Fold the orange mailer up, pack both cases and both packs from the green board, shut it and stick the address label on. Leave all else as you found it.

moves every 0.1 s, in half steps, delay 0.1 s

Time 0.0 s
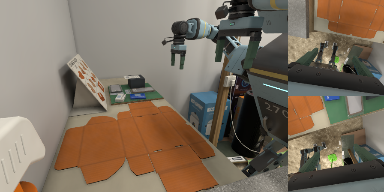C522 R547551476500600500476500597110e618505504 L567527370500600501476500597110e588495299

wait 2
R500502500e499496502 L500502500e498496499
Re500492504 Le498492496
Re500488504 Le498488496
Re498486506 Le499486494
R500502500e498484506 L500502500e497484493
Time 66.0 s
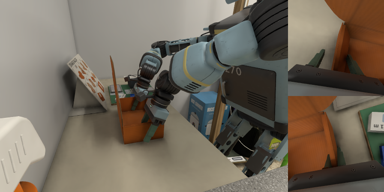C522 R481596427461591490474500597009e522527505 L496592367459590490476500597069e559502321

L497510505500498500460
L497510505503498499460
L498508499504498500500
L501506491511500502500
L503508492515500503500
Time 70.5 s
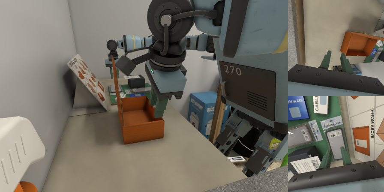C522 R445573502500600499404500474030e522515508 L504549335491594533477466591031e582497291

L500502500
hold
R500502500500498500540
R499530502500498500540
R498576503500500500540
R496594502502500501540
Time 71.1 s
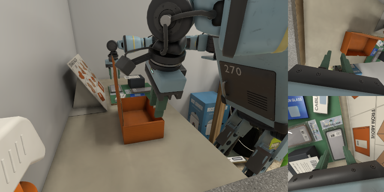C522 R445576502500600500404500473051e522517508 L504549335491594533477466591031e582497291

R497578501502500501536
R500554500500500500500
R502536501
R500520500
R500508500
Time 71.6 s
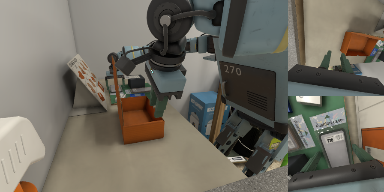C522 R445594502500600500404500473101e521526503 L504549335491594533477466591031e582497291

hold
R500500500
hold
R500500500500500500497
hold
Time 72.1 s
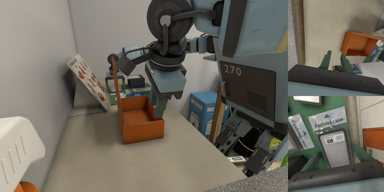C522 R445595502500600500404500473100e521527503 L504549335491594533477466591031e582497291

R500500500500500500497
hold
R500500500500500500497
hold
R500500500500500500497
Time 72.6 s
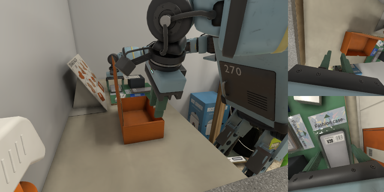C522 R445595502500600500404500473092e521527503 L504549335491594533477466591031e582497291

hold
R500500500500500500497
hold
R500500500500500500497
R500500500500500500497
R500500500500500500497
R500500500500500500497
hold
R500500500500500500497
R500466500
R498414499
R503380495e508434529
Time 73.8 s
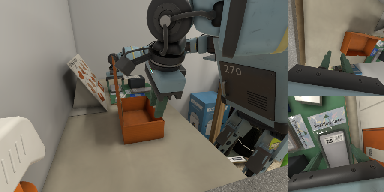C522 R445593502500600500404500473089e521526504 L504549335491594533477466591031e582497291

R510378485
R523408468
R539456444500500500500
R550484427
R560494415e522490533
